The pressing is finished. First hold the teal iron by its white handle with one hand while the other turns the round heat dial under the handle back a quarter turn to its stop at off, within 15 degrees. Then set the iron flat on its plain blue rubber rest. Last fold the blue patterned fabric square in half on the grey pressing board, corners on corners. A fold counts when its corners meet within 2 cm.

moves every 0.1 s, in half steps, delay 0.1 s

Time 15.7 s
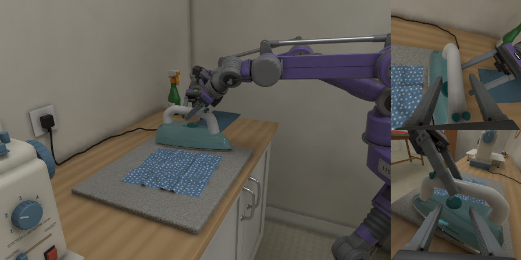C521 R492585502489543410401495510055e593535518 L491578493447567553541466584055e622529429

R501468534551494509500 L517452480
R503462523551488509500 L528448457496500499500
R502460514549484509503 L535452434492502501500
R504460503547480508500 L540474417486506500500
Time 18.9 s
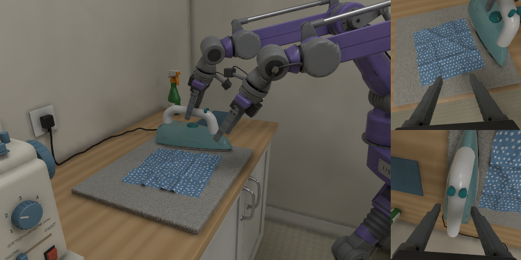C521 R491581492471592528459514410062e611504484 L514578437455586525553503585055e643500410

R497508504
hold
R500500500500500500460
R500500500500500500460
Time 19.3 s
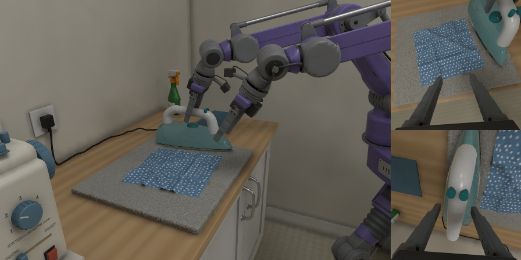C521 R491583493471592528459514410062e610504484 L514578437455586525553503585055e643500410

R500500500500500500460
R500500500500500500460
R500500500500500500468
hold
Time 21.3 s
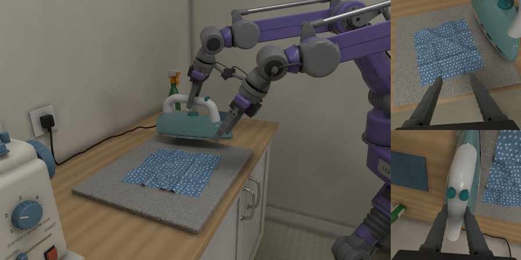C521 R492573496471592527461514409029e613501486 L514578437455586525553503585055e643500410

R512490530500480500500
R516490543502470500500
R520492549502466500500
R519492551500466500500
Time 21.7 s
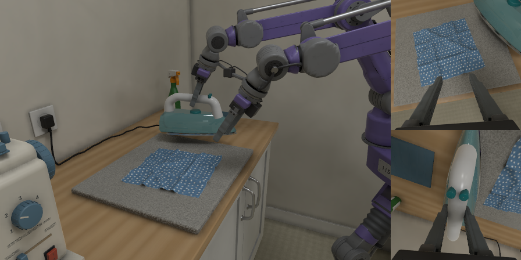C521 R494573505466592520481514403029e618497489 L514578437455586525553503585055e643500410

R517492551500466500500
R519490551502464500500
R519492551502464500500
R521492551502466500500
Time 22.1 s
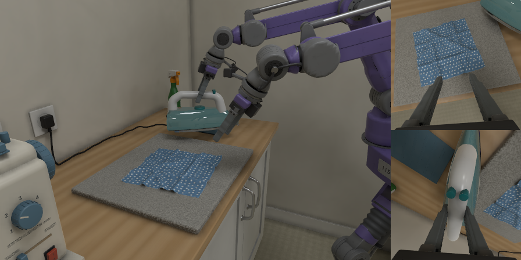C521 R498573516462592510509514401029e623494494 L514578437455586525553503585055e643500410

R519492551502466500500
R519492551500466500500
R521492551500466500500
R521490551502464500500
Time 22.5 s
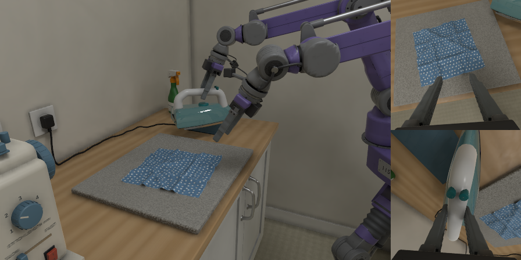C521 R502573527460592499535514407029e624494498 L514578437455586525553503585055e643500410

R521490551502464500500
R521492551502466500500
R521492551502466500500
R521492551500464500500
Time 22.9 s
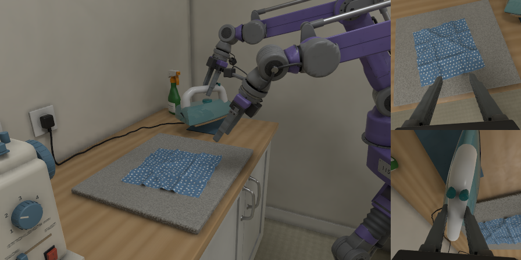C521 R505573537462592489556514419029e623494502 L514578437455586525553503585055e643500410

R521492551500464500500
R521492551502464500500
R523496552502464500500
R524500550500466500500
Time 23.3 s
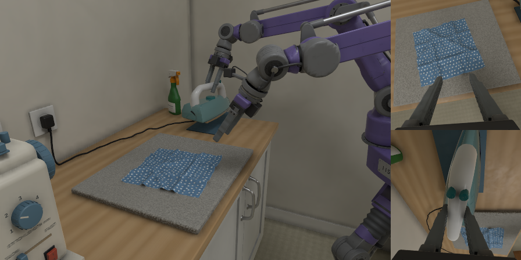C521 R510573550467592478580514441029e619499511 L514578437455586525553503585055e643500410

R520516549500474500500
R518530545502480500500
R512536528
R507534511500498500500
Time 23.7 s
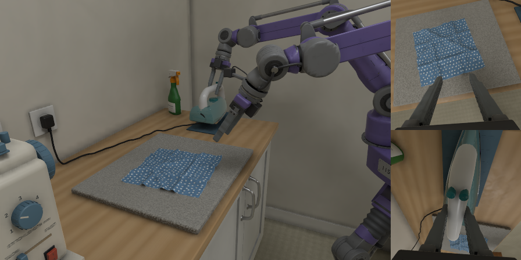C521 R514580559471592473588514454029e616503517 L514578437455586525553503585055e643500410

R504524501
R504512501
R502504500
R500506498500498500527
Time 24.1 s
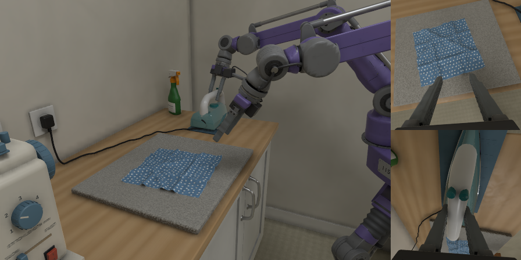C521 R514585559471592473588514454029e615504518 L514578437455586525553503585055e643500410

hold
hold
R500500498
hold
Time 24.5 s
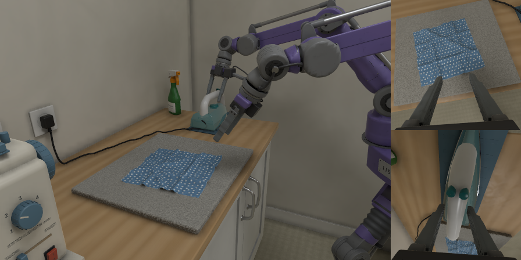C521 R514586559471592473588514455053e615505518 L514578437455586525553503585055e643500410

hold
hold
hold
R502486502 L500502502
R503466505 L501504508500500500497
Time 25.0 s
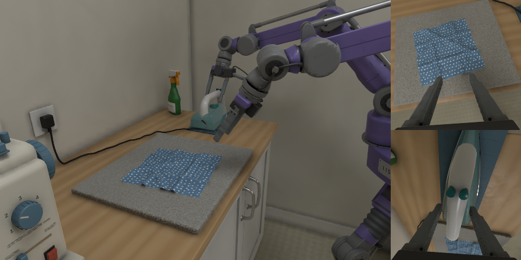C521 R514585559471592473588514455056e615505518 L514578437455586525553503585055e643500410

R507440505 L500508514
R506420501500502500500 L500512518
R489422478498510500500 L499516520500500500497
R468438451496520499500 L501516522500500500496
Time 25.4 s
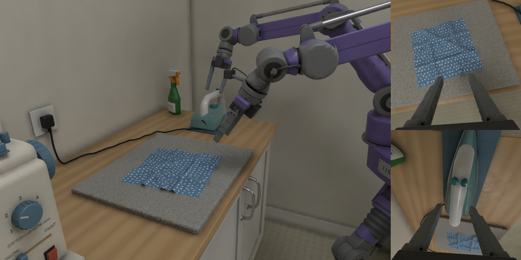C521 R515574560471592473588514454056e617503517 L514580440455586525553503585052e642501411

R455464433496528497500 L501516522
R448486424496534497497 L499514524
R446498422496536499500 L499514524
R446500422496536499500 L501516522500500500495
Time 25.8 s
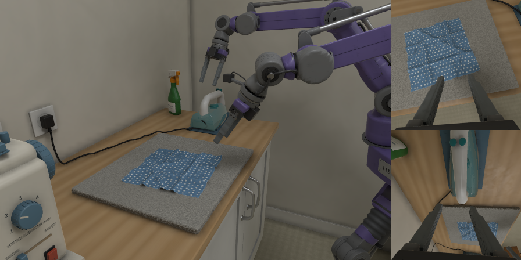C521 R506565547468592477577511437056e617501511 L514584445455586525553503585048e641502413

R448500422494536499497 L501516522
R448502422494538497493 L499516524
R448506422494538497500 L499514524
R448514422496536499497 L499514522500500500495
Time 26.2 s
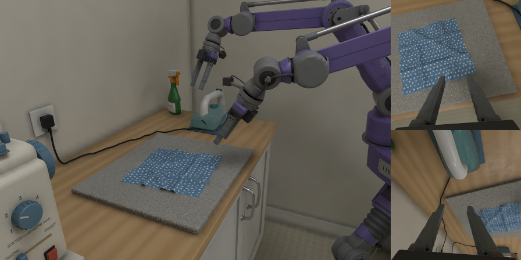C521 R495565530464592483557507418046e615501505 L514587450455586525553503585043e640503414

R449526427496536499500 L501516522
R453536431494536497496 L501516522
R457548434494536497500 L499516524
R458556438496536499497 L499516524
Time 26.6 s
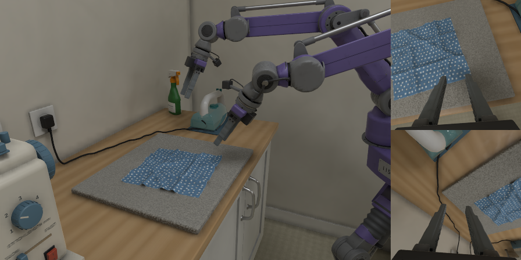C521 R482572512462592491529503404039e608506498 L514591455455586525553503585038e638505417

R458558438496536499500 L501514522
R460556438494536497500 L501514522500500500497
R460558438494536497500 L499516524
R460558440496536497500 L499516524
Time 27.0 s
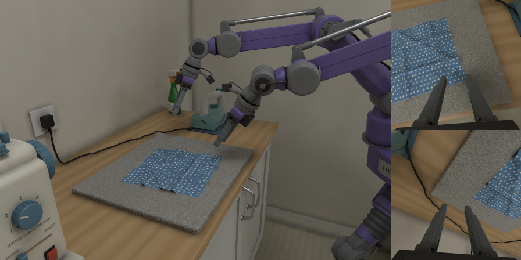C521 R474583500461592498506500400036e602513494 L514594460455586525553503585038e637507419

R460556440496532499500 L499514522
R463552445496526499500 L499514520
R473540458498516500500 L500510514
R482526471 L501506510
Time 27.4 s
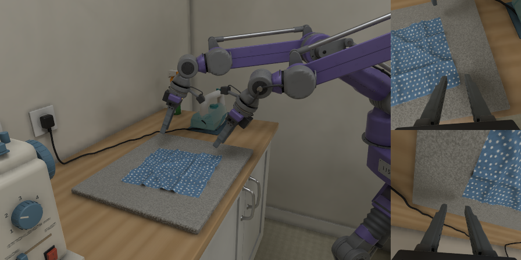C521 R465596486463593504480497402036e591529487 L514598465455586525552503585035e635509421

R492512485
hold
L500500500
hold
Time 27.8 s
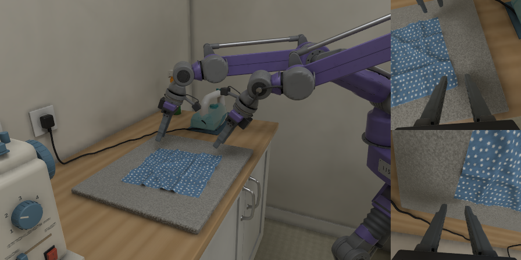C521 R463599483463593505479497402036e590532486 L514598466455586525552503585035e635509421

hold
hold
R500508500 L500508500
R500516500 L500516498
R498526502 L500526498
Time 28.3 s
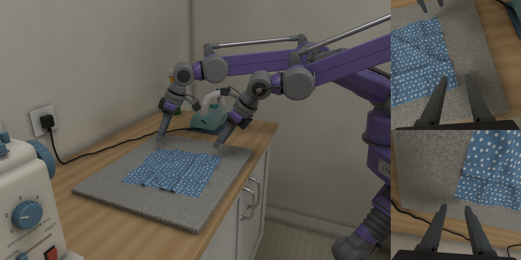C521 R463600483463593505479497402036e590532486 L514599466455586525553503585035e634510421

R500532502 L500532498
R500530502 L500530498
R500524500 L500526498
R500518500 L500520498
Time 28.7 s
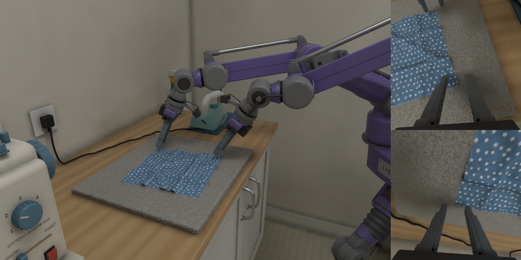C521 R463606483463593505479497402036e589533486 L514605466455586525553503585035e633512422

R500514500 L500514498
R500510500 L500508500
L500506500
R500504500
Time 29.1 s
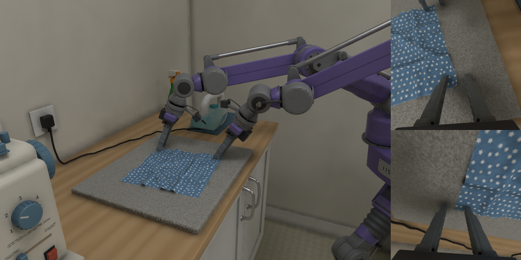C521 R463608483463593505479497402036e589534486 L514608465455586525553503585035e632512422

hold
hold
R499504496500500500491 L499504496498500498492
R497506492498500500482 L495506493498500498483
R496506487 L493506489
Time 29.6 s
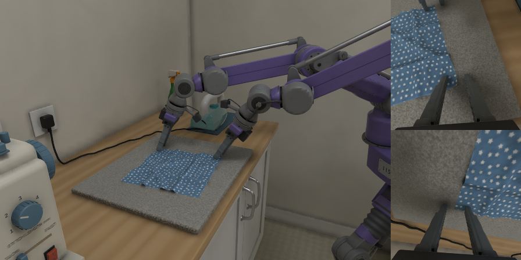C521 R463608483462592505479497402036e589534486 L514608465455586525552503585034e632513422

R496506485498500498478 L492504487500500500482
R496504487 L493506491500500500500
R495506489500500500495 L495506493500500500495
R495506489 L493506491
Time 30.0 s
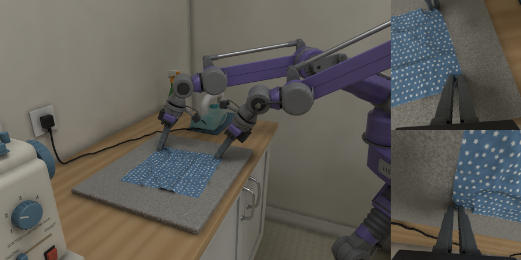C521 R463608481463593505479497402002e589536485 L513608463454585525552503585003e631513421

R495506489 L491506491
hold
hold
R499506496 L496506497
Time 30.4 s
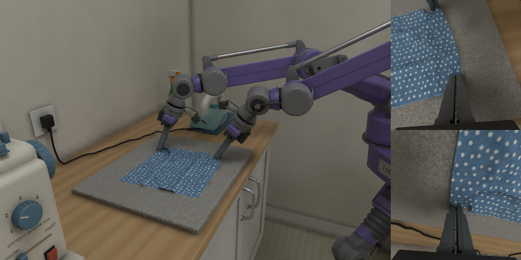C521 R462608479463593505479497402002e588536484 L512608462454585525553503585001e631513421

hold
R497504495 L497504495
R495498491500498502500 L495498491500500498500
R492488483499496506500 L492488483502500498500
R490472472500494512500 L490472470504500499500
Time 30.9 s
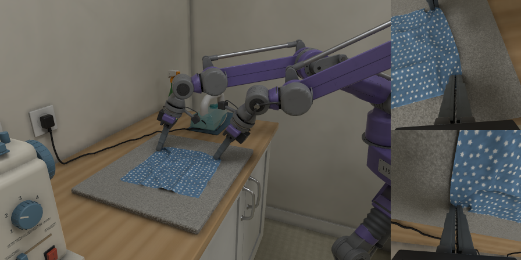C521 R461607478461592504481496402002e589535484 L511607460455586526553502585001e631513420

R487458464500492518500 L487458462508500497500
R486450458499490520500 L486452456511500495500
R482448455499490520500 L486452454509500495500
R482448455499490522500 L484452453508500497500
